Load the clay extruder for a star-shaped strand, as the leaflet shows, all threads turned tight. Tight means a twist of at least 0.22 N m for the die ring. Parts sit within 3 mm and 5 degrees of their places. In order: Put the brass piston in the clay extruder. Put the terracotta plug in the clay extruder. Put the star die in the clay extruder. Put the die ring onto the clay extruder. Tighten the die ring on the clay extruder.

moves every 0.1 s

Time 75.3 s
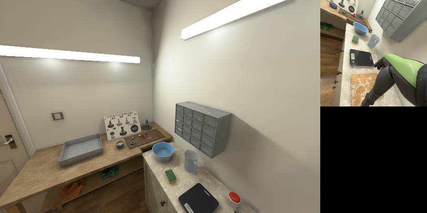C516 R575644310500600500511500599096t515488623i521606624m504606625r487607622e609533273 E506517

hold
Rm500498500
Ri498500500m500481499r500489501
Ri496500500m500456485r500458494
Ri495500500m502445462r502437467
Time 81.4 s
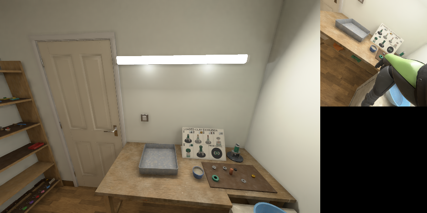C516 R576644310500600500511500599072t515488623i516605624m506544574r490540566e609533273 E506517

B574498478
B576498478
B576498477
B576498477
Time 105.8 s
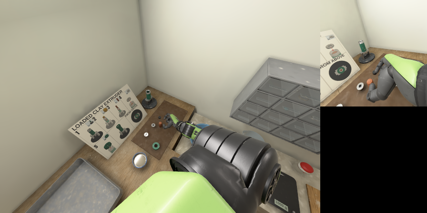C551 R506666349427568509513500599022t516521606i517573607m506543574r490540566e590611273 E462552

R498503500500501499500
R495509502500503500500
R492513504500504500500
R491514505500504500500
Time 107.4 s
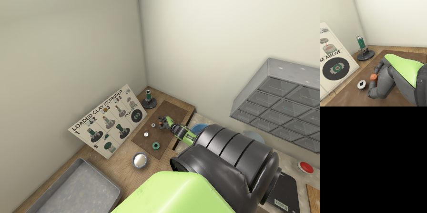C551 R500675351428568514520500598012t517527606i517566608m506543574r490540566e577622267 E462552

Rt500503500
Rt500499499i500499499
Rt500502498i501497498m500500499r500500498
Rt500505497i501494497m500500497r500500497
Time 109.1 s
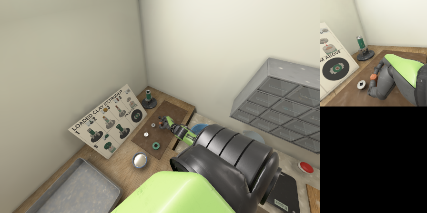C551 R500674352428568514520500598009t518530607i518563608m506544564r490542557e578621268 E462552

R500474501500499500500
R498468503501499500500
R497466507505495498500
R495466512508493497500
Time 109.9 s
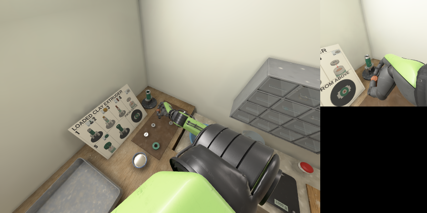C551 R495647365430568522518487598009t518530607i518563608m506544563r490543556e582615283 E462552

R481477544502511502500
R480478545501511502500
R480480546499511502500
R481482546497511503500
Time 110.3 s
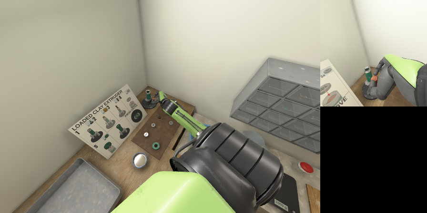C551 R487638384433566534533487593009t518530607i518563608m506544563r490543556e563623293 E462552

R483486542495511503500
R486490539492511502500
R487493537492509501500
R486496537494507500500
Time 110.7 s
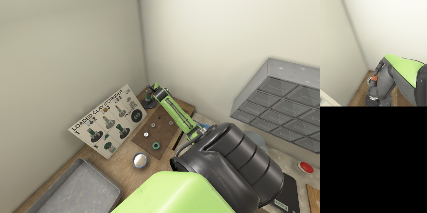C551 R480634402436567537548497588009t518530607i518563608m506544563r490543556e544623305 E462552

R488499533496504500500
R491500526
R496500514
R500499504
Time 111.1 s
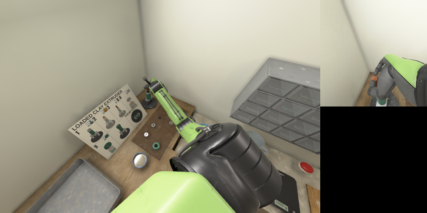C551 R476635412437569536550500586009t518530607i518563608m506544563r490543556e534620313 E462552

hold
hold
R500503501502500502500
R499507503503499504500
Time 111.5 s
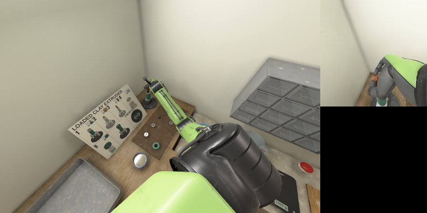C551 R476635413436567537550500586009t518530607i518563608m506544563r490543556e535620313 E462552

R499508502502499504500
R500506500502500504500
R501506499502500503500
R501507499502499503500
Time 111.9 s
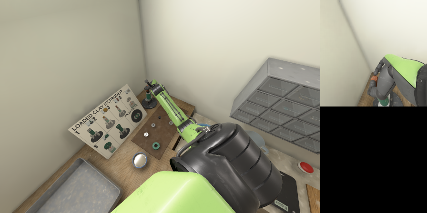C551 R476638413432563539550500587009t518530607i518563608m506544563r490543556e536621311 E462552

R500509500502499502500
R500511500501499501500
R500515500
R500518501499499500500
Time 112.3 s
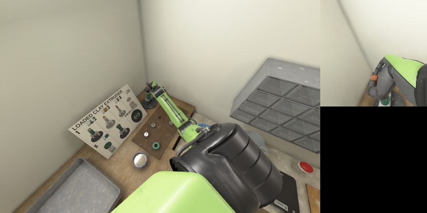C551 R475640414430560540548499587009t520529607i518563607m506544563r490543556e536622311 E462552

R500521502
R501522502
R500514502
hold
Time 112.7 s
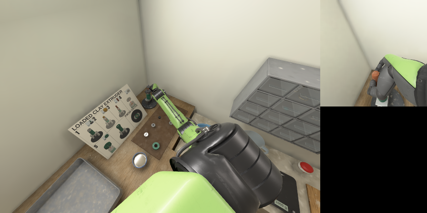C551 R476647413430560538548500588008t519530606i518562607m506544563r490543556e536622309 E462552

Rt498504499i501494498m500501499r500501499
Rt498503499i501495498
R500500500t499501499i501497499
Rt500500499i500499499m500499501r500499501
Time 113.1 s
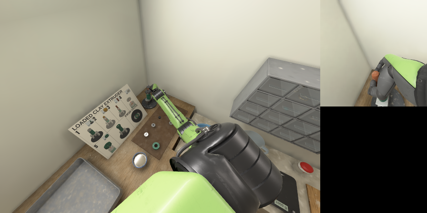C551 R476647413430560538548500588008t518531606i518562608m506545562r490543555e536622310 E462552

Rt501499500i500500499m500499501r500499501
Rt501498500i500502499
Rt500496501i500503500
Rt499495500i499504500
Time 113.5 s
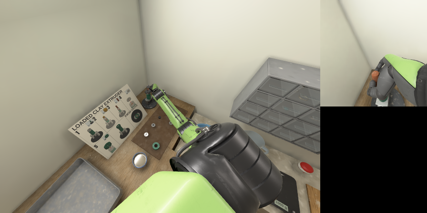C551 R476647413430560538548500588011t518528606i518565607m506544563r490543556e536622309 E462552

Ri499504500m500499505r500499504
Rm500499507r500498506
R500499500t499497500i499504500m500499507r500498507
R501494499t499494500i499507500m500500506r500499505
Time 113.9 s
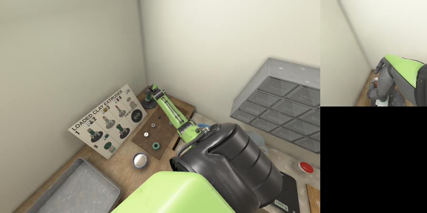C551 R476647413430560538548500588017t517524606i517569608m506543570r490541562e536622309 E462552

R504488497500501500500i499506500r500500504
R509484491499501498500m500501503
R513483486500501496500
R515488483503498494500
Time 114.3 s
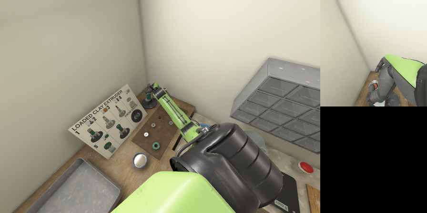C551 R480641410432562539549498587026t517519606i516575608m506544574r490540566e541622308 E462552

R516493481506494492500
R519499475505493488500
R523503469502494486500
R525507467499495484500
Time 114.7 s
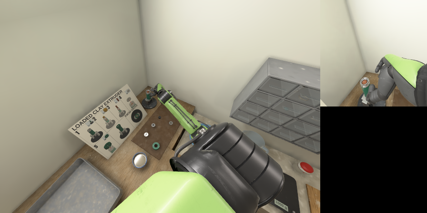C551 R488640400440571538540486591026t517519606i516575608m506544574r490541566e554623302 E462552

R524510467498495484500
R522511469497495484500
R521512471497495484500
R520511472496495484500
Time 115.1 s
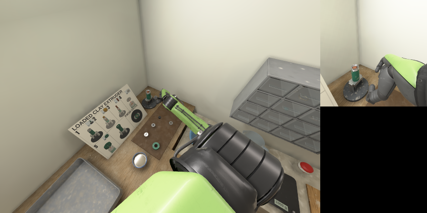C551 R499644386456584531530481594026t517519606i516575608m506544574r490541566e566620296 E462552

R520511471496495484500
R520510472496495484500
R520511472496495484500
R520513472495494485500
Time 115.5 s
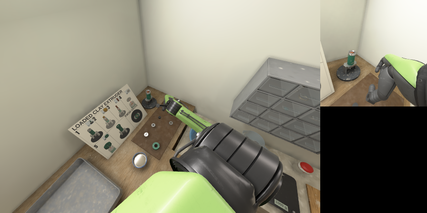C551 R508648376473593524520480596026t517519606i516575608m506544574r490541566e574617292 E462552

R520517472494494485500
R521523473493495486500
R519528474491498488500
R514525481490505493500
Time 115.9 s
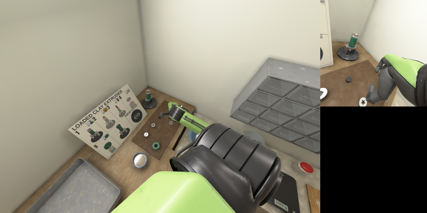C551 R518658362493599512508488599026t517519606i516575608m506544574r490541566e579616286 E462552

R508521489491509497500
R504523493493505497500
R504528494494498496500
R504528496497494497500
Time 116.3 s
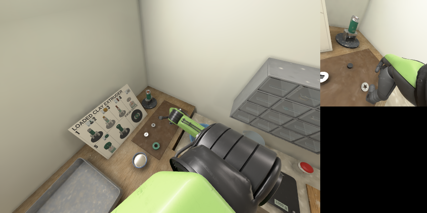C551 R522669358499600501514499599026t517519606i516575608m506544574r490541566e575620283 E462552

R503525497499493499500
R501515498500495500500
hold
hold
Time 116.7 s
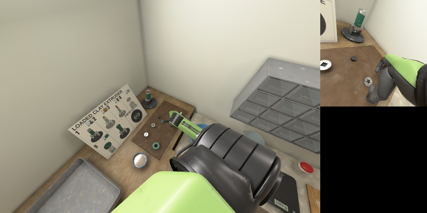C551 R522676357500600500507500600026t517519606i516575608m506544574r490541566e575621281 E462552

hold
hold
R501506502500499500500
R502513503500498500500
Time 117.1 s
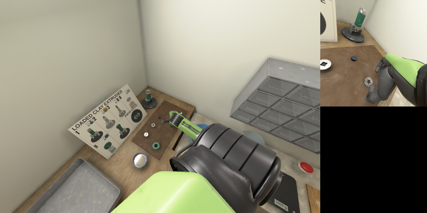C551 R523677357500600500506500600026t517519606i516575608m506544574r490541566e575621281 E462552

R502516503500497500500
R501514502500497500500
R501512501500498500500
R500510501500498500500t500503500i500497500
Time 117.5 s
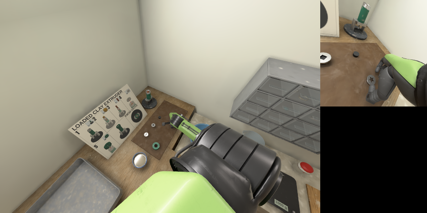C551 R523683358500600500502500600026t517519606i516575608m506544574r490541566e573622280 E462552

R500508500500498500500t500501500
R500507500500498500500t500502500
Ri500498499
R500501500t500504499i501495498m500500497r500500498
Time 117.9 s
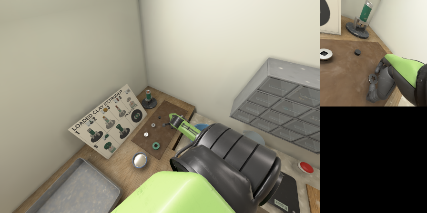C551 R523686358500600500500500600022t516521606i517572607m506544574r490541566e572623279 E462552

Rt500499500i500499500m500499500r500499500
Rt500502500i500497500m500500499r500500499
Rt501503501i500496501m500500502r500500501
hold
Rt501504501i501496501r500500501
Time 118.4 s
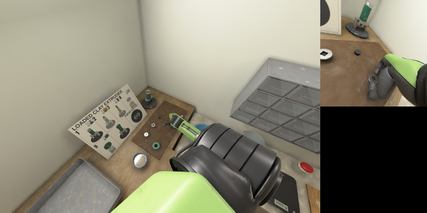C551 R523686358500600500500500600016t517524606i517566607m506544574r490540565e572623279 E462552

Rt500502500i500495500
Rt500501499i500498499
Rt500503498i500497498m500500498r500500498
Rm500500497r500500497
Rt500505498i501495498m500500497
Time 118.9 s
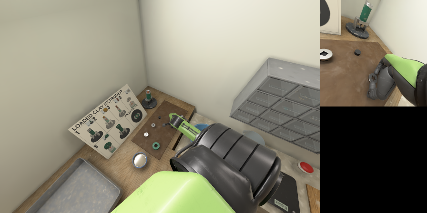C551 R523685358500600500500500600015t517526607i517566607m507544572r490540564e572623279 E462552

Rt500505498i501493498m500500497r500500497
hold
Rt500506498i501492498m500500497r500500497
R500501500
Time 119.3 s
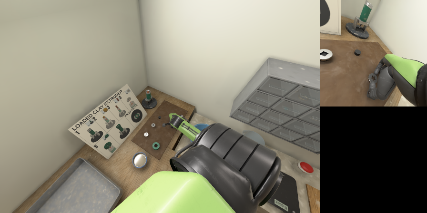C551 R523685358500600500500500600014t517526607i517566608m507544569r490540560e572623279 E462552

R500497500500501500500t501508497i502491497m500500497r500501497
R500489500500502500500
R499480502500504500500i502491496m500500497r500501498
R498472502500506500500
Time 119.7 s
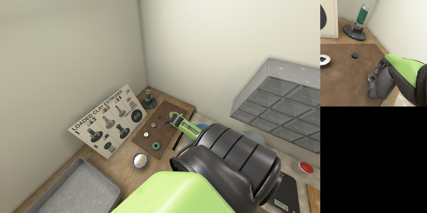C551 R523680359500600500504500600014t518526607i518566608m507544566r490541558e573622280 E462552

R497470503501503498500m500500497r500501498
R495473504503496496500
R493474506504491494500
R491473509504490493500t500508496m500501499r500501499
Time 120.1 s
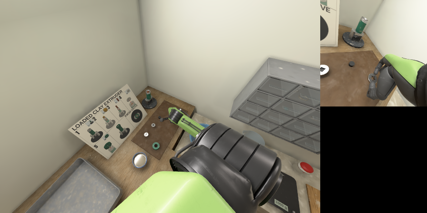C551 R521668361506600505498495600014t518526607i518566608m507544563r490542556e575620284 E462552

R485472515503492494500
R479470523503497497500
R474470530502501500500
R472473534500503501500
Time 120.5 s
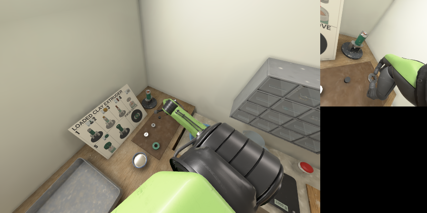C551 R512655372510599509494492600015t517526607i518566608m507545563r490543555e566622292 E462552

R472475535499503502500
R472476535499502502500
R472476535498502502500
R472478536497501502500
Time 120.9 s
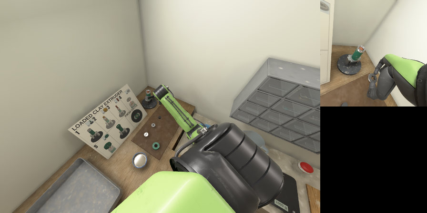C551 R501646385507600506498494600015t517526607i518566609m507545563r490543555e547623306 E462552

R471481537496501502500
R470485538496501504500
R470489537498500504500
R472493536499498504500
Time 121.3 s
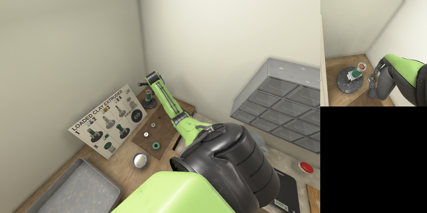C551 R487640403502600500498500600015t517526607i518566609m507545563r490543555e529615319 E462552

R476497531500497503500
R480500524501496502500
R488502516501496501500
R495501507
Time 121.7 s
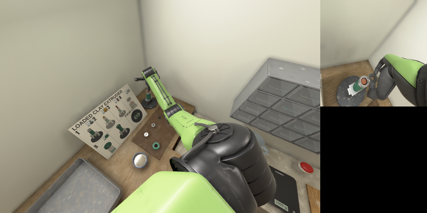C551 R480640412500600499493501600015t517526607i518566609m507545563r490543555e519608325 E462552

hold
hold
hold
R498508501
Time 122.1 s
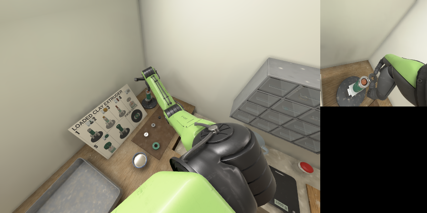C551 R480640412500600500493500600015t517526607i518566609m507545563r490543555e518608326 E462552

R496516502500500502500
R496519501
R498517500501500502500
R499513500
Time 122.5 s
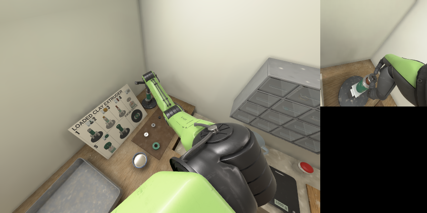C551 R478647413498600500493500600015t517526607i518566609m507545563r490543555e518609324 E462552

R499509500
R500506500
R500505500
R500504500
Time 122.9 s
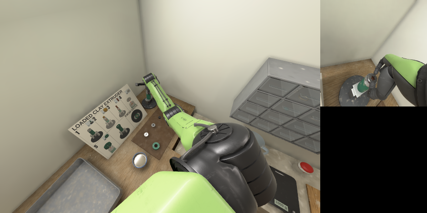C551 R478650413497600501493499600015t518526607i518566608m507545563r490543555e518609324 E462552

R500504500
R499504500
hold
R499502501
R500502502
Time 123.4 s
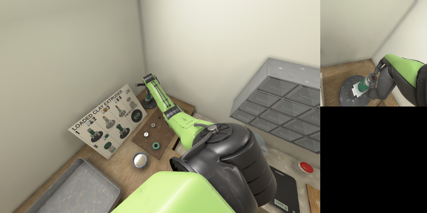C551 R478651413497600501493499600015t517526607i518566608m507545563r490543555e518609324 E462552

R501502501
R502502500
R501502500
R500502499
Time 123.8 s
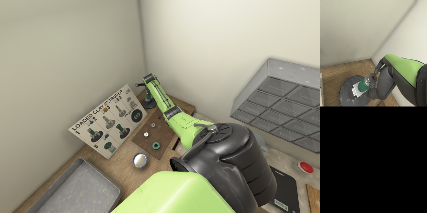C551 R478651413497600501493499600015t518526607i518566608m507545563r490543555e518610324 E462552

hold
R500502500
R500502501
hold
hold
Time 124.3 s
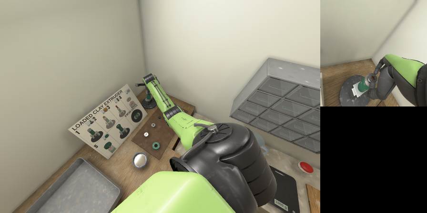C551 R478651413497600501493499600015t518526607i518566608m507545563r490543555e518609324 E462552

R500500501500500500500
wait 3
R500500500
hold
hold
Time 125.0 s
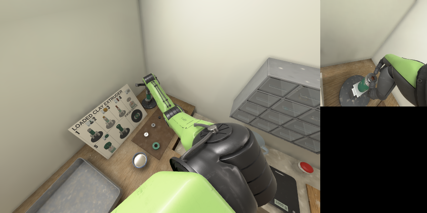C551 R478650413497600501493499600015t518526607i518566608m507545563r490543555e518610324 E462552

hold
Rt500505498i500493497
Rt500502499i500498499
Rt500499500i500501500
Rt500497500i501503500
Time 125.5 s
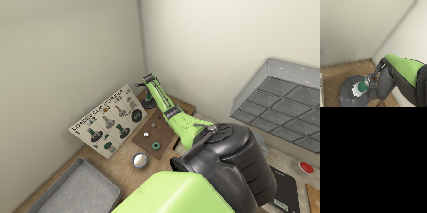C551 R478650413497600501493499600015t518526607i518566608m507545563r490543555e518610324 E462552

Rt499496500i500504500
Rt499496500i499505500m500499502r500499502
Ri499504500
Rt500499500
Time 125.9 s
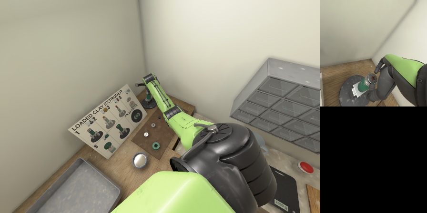C551 R478651413497600501493499600022t517521607i517571608m507544564r490542557e518610324 E462552

R500499500t500499500i500502500m500500505r500499504
R500493500m500500506r500499505
R501485500500501500500t500499499i500501499m500500506r500498506
R501478499500502500500m500500505r500499505
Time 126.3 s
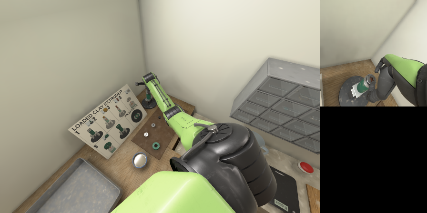C551 R478648413497600501493499600023t517520607i517573608m507544570r490541562e518609324 E462552

R501475499
R500476500500501500500m500500503r500500502
R500480500500501500500
R499489500
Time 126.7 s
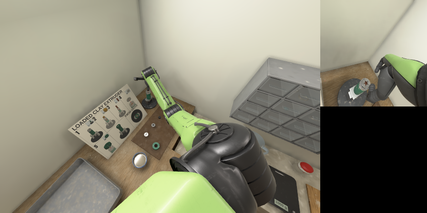C551 R478638413497600501495499600024t517520606i517573607m507544574r490540566e518608326 E462552

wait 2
R500500500
Ri500500501
Rt500498505i498504507
Rt501490514i498514515
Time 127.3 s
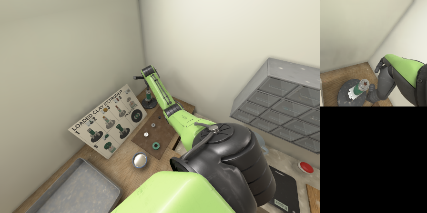C551 R478637413497600501495499600025t517520607i517575610m507544574r490540566e518607326 E462552

Rt500478517i498525515
Rt498472511i500523509
Rt499478503
Rt499489499i501507499
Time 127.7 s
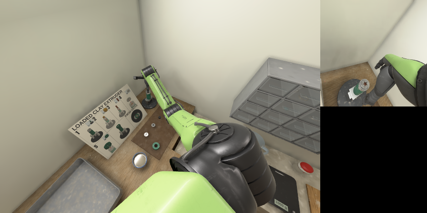C551 R478637413497600501495499600063t516495624i515601625m507544574r490540566e518607326 E462552

Rt499496499
hold
hold
hold
hold
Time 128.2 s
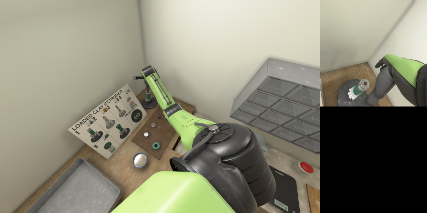C551 R478637413497600501495499600072t515488623i515605624m507544574r490540566e518607326 E462552

R501499488500498499500t500513502i500489502
R504499476500497497500t500518502i500483502
R506500464501495496500t500516501i500485501
R507500457502493496500t500508500
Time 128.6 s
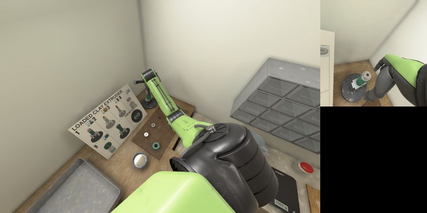C551 R480637401501600502489498599046t515505624i515589626m507544574r490540566e522613321 E462552

R506502452503491496500t500505500i500496500m500500499
R506504450503491497500m499500500
R507506448504490498500t500506500i500497500
R507507449504490499500t500510500i500492500m500500498r500500498
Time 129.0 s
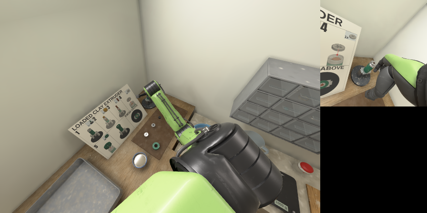C551 R484638380504599509475492597039t515510624i515585626m506544574r490540566e533624307 E462552

R507508449504489499500t500499500i500499500m501500500r500500501
R507508449504489500500r500500501
R507508449503490500500m500500501
R507509449502490500500
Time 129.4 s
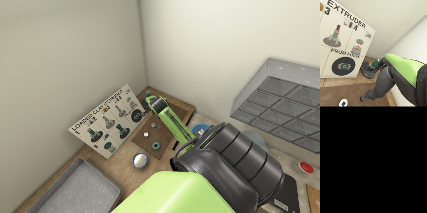C551 R487641359502599515461487591041t515508625i515585626m506544574r490540566e544630289 E462552

R507509450501490501500
R507509450500491501500
R507509450499491501500
R507510450498492501500
